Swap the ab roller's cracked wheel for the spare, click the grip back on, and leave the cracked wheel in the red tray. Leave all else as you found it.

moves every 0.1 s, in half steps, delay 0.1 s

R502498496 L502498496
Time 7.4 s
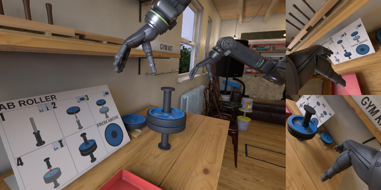C514 R577523443500600500402500521080t513490603i518589604m503590605r489590602l476588586e665514429 L495508356500600500598500479081t513510603i518411604m503410605r489410602l476412586e540456278

hold
Li501500500r500509501l500502501
Lm501500500r500536496l502520506
Li502500500m502500500r502553473l505545497
Lr502543457l506551473
Lr502519463l503531461
Ll502510471
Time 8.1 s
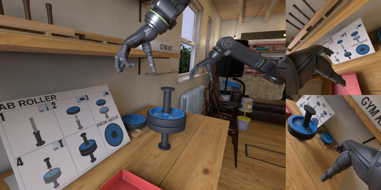C514 R577523443500600500402500521080t513490603i518589604m503590605r489590602l476588586e665514429 L495508356500600500598500479081t513510603i520411604m505410605r491464577l481458582e540456278

hold
Lr500500496l501500495
Lr500499497l500499497
Ri501500500r500491501l500498501
Rm501500500r500464495l502480506 Lr500500499l500500499
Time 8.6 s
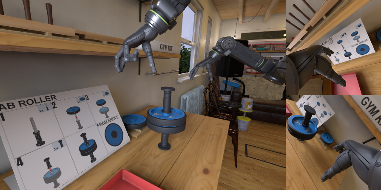C514 R577523443500600500402500521080t513490603i518589604m503590605r489590602l476588586e665514429 L495508356500600500598500479081t513511603i520411604m505410605r491466557l482467551e540456278

Ri502500500m502500500r502447473l505455497
Rr502458456l506449473
Rr502481463l503469461
Rr501497482l501490471
Rr500500496l500500487
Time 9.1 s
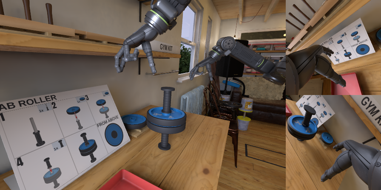C514 R577523443500600500402500521080t513490603i520589604m505590605r491534563l482532564e665514429 L495508356500600500598500479081t513511603i520411604m505410605r492466556l482467550e540456278

Rr500500496l501500495
B499495501
Rr500500498 B495484502
Rr500500499 B491472504
B489464505
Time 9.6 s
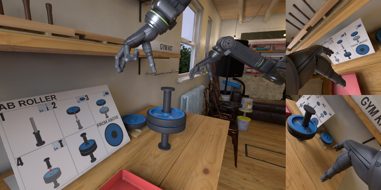C514 R577523444500600500402500521080t513489603i520589604m505590605r492533556l482533550e666514432 L495508357500600500598500479081t513511603i520411604m505410605r492466556l482467550e542456280

B490465505
B492474504
B496488502
R492492482
hold
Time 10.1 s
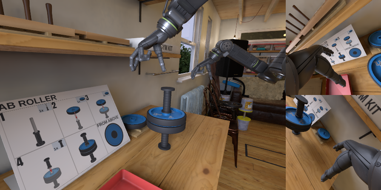C514 R584524460500600499402500520080t513489603i520589604m505590605r492533556l482533550e672513446 L504508372500600499598500481081t513511603i520411604m505410605r492466556l482467550e550456292

hold
hold
hold
hold
L500500494
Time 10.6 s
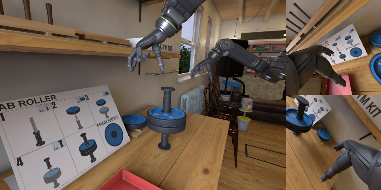C514 R584524458500600499402500520080t513489603i520589604m505590605r492533556l482533550e672514445 L503508370500600500598500481081t513511603i520411604m505410605r492466556l482467550e550456292

hold
hold
hold
hold
hold
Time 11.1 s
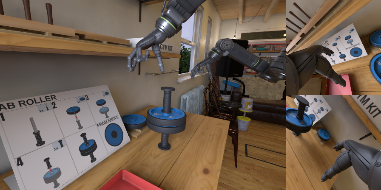C514 R583523458500600500402500520080t513489603i520589604m505590605r492533556l482533550e672514446 L502508369500600500598500481081t513511603i520411604m505410605r492466556l482467550e550456292

R498498495
R493500491497498501500
R488504486497496503500e490512504
R485508485494494504500e482520506
R478510480491494505500e477522508
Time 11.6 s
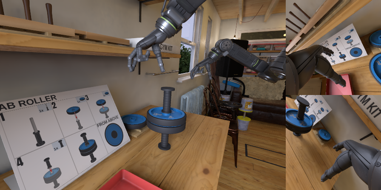C514 R582524457500600498402500519080t513489603i520589604m505590605r492533556l482533550e671514446 L503508369500600500598500481081t513511603i520411604m505410605r492466556l482467550e550456292

R471512475489492506500e475524509
R466512468489490506500e468528510
R461510464489488506500e465530511
R455508457488486508500e456528512
R451504451488484508500e451526514
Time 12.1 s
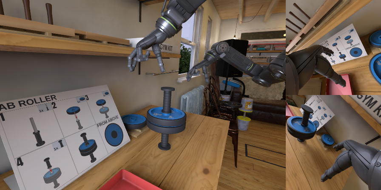C514 R575527451496599491401497512080t513489603i520589604m505590605r492533556l482533550e665520448 L503508369500600500598500481081t513511603i520411604m505410605r492466556l482467550e550456292

R446502447488482508500e444524516
R444498442491480507500e439520516
R443494439491478507500e435514516 L502498496
R444488436493478506500e435508516
R447484435495478507500e433502515
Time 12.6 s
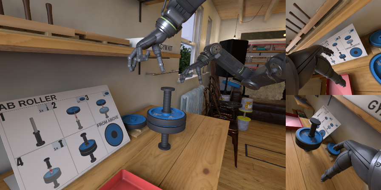C514 R563527440493598482400493498080t513489603i520589604m505590605r492533556l482533550e653524451 L503508369500600500598500481081t513511603i520411604m505410605r492466556l482467550e550456292

R449480435500478506500e433494515
R453480437502478505500e434486514
R458478439503480503500e436478512
R463476443506482502500e439470511
R469476450508484501500e448466511
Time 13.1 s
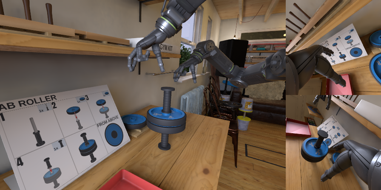C514 R551524426494598480402490481080t513489603i520589604m505590605r492533556l482533550e638522455 L502508369500600500598500481081t513511603i520411604m505410605r492466556l482467550e550456292

R474476459511486500500e457462510
R481476468511490500500e462456508
R486478477512494498500e469454507
R488478486512498498500e478452506
R492480494512500498500e491448505
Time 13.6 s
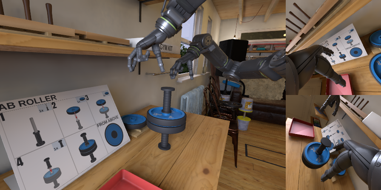C514 R545519418497599488404494471080t513489603i520589604m505590605r492533556l482533550e628513457 L502508369500600500598500481081t513511603i520411604m505410605r492466556l482467550e550456292

R497482501512502498500e498450506
R501484507512504498500e505460504
R505486513510506498500e508466501 Le498504506
R506488518507508499500e511468500 Le498500504
R507490520507510499500e515470500 Le498502504
